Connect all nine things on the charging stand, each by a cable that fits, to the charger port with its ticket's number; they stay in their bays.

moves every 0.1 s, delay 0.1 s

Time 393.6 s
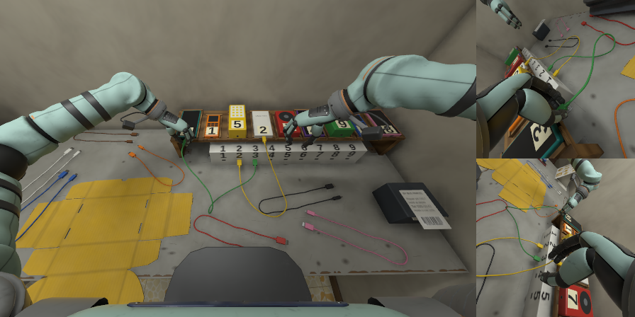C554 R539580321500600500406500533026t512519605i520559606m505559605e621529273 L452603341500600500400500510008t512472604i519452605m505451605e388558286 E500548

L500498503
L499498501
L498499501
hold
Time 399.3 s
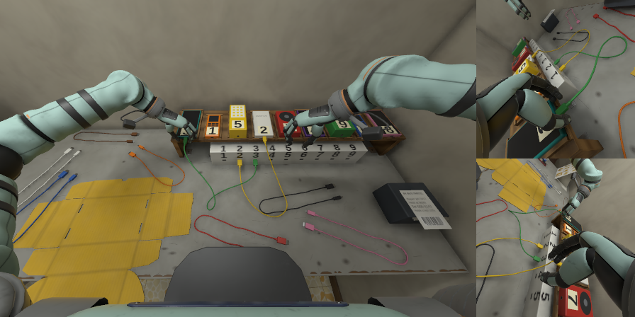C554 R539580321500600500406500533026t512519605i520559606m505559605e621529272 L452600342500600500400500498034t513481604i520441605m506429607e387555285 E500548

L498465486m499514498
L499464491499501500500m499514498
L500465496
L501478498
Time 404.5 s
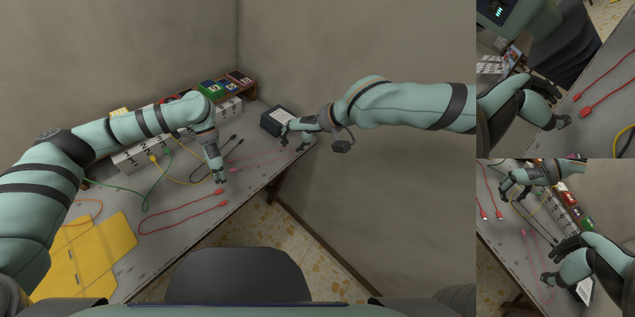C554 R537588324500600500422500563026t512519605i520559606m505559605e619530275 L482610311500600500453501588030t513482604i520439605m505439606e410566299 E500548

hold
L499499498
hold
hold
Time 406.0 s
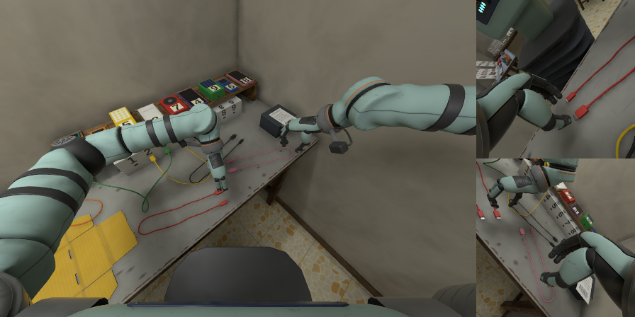C554 R537588324500600500423500564026t512519605i520559606m505559605e619530275 L483618309500600500457500590030t513482604i520439605m505439606e411571299 E500548

L495520496
L496517497
L498514498
L499511498
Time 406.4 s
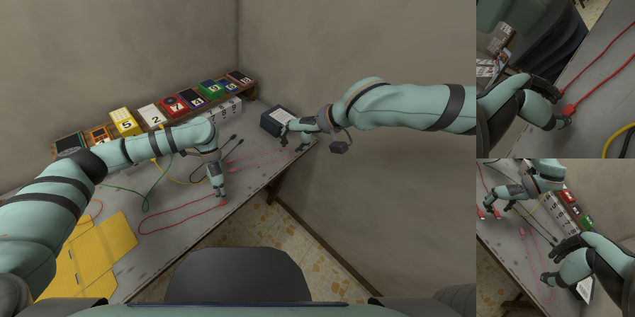C554 R537588324500600500423500564026t512519605i520559606m505559605e619530275 L481627308500600500457500590030t513482604i520439605m505439606e411577296 E500548

L499507499
L500505499500499500500
L500502499
hold
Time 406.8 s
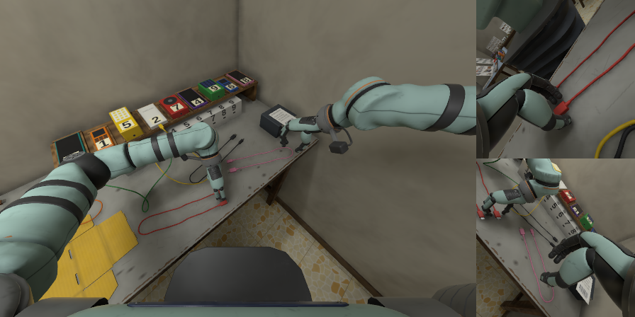C554 R537588324500600500423500564026t512519605i520559606m505559605e619530275 L481631308500600500456500590030t513482604i520439605m505439605e411579295 E500548

Lt500499500
hold
Lt500497500i500502500m500503500
Lt500495500i500504500m500505500
Li500504500
Lt500495500i500504500m500505500
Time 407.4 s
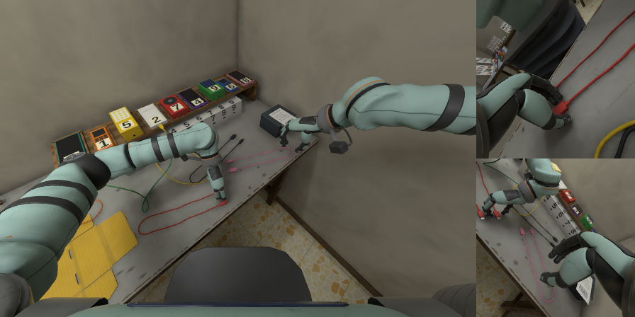C554 R537588324500600500423500564026t512519605i520559606m505559605e619530275 L481631308500600500456500590025t513480604i520442605m505442605e411579295 E500548

Lt500495500i500504500m500505500
L499500498t500495500i500504500m500505500
Lt500495500i500505500m500505500
Lt500494500i500505500m500505500
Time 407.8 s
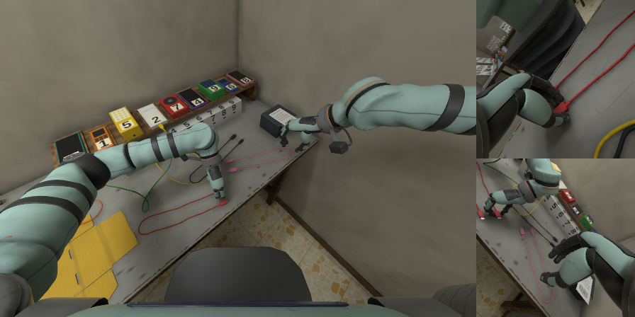C554 R537588324500600500423500564026t512519605i520559606m505559605e619530275 L481631308500600500456500590018t512478605i520447605m505448605e411579295 E500548

Lt500493500i500505500m500505500
Lt500497499i500505500m500500499
Lt501492498i499502500m500503499
Lt502483495i499505498m500506497
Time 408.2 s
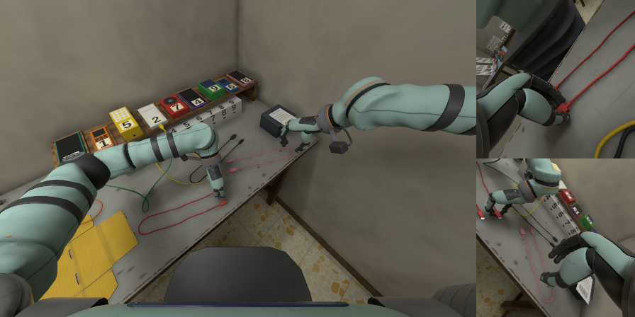C554 R537588324500600500423500564026t512519605i520559606m505559605e619530275 L481631308500600500456500590014t512478606i521451606m505450606e411579295 E500548

Lt503475491i498508496m499510495
Lt503474491i498510496m499511495
Li498510496
Lm500511495
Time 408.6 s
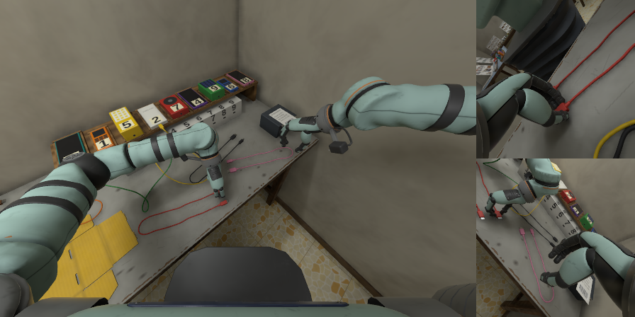C554 R537588324500600500423500564026t512519605i520559606m505559605e619530275 L481631308500600500456500590011t513475605i520451605m505451605e411579295 E500548

hold
hold
hold
hold
R489502494501503500500 L500494499
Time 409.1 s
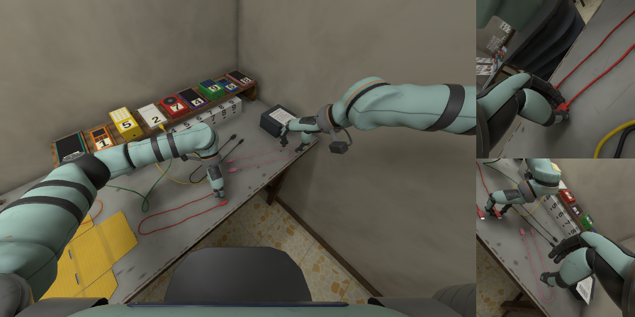C554 R537588324500600500423500564026t512519605i520559606m505559605e619530275 L481631308500600500456500590011t513475605i520451605m506451605e411579295 E500548

R478505489501505500500 L499487499
R469508484500507500500 L497481501
R462510481500509500500 L495478503
R460510480500509500500 L491481508
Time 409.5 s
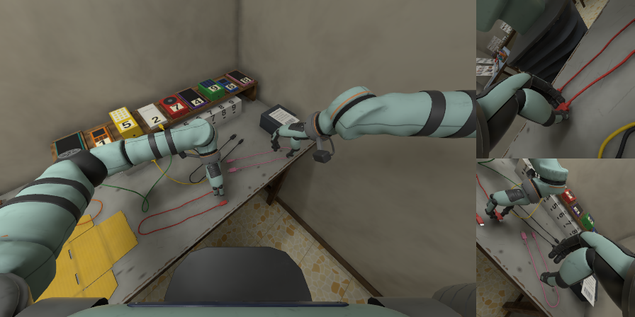C554 R529591320500600500428500570026t512519605i520559606m505559605e615532282 L480626308500600500456500590011t513475605i520451605m506451606e410576296 E500548

R459510479500509500500 L487486513
R460510480500509500500 L485490515500499500500
R461511480500509501500 L485492516
R461513480500509501500e447506528 L484493516500499500500
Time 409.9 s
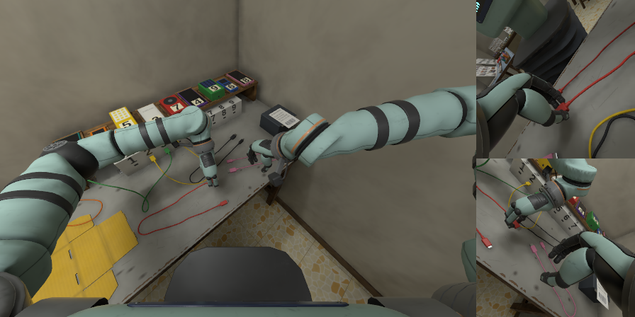C554 R512596311501600500439500579026t512519605i520559606m505559605e598535297 L475620314500600500455500589011t513475605i520451605m506451606e407571296 E500548

R463516480500509500500e445508524 L484493516
R468522482500508500500e448517517 L485493516501499500500
R473528485500507501500 L485494515
R480528488500505501500 L487495513500499500500
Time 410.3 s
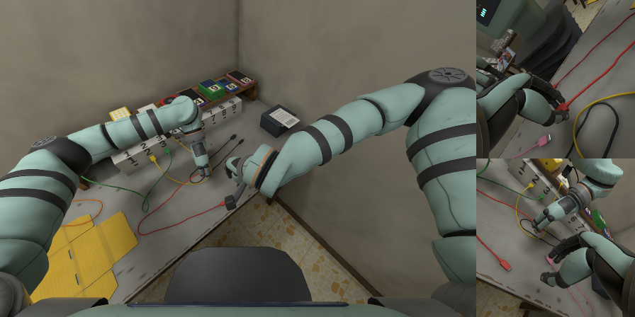C554 R496604303501600500450500587026t512519605i520559606m505559605e575540307 L469618321501600500454500589011t513475605i520451605m506451606e406568297 E500548

R488522492501503500500 L492495510
R495512495 L496497505
hold
hold
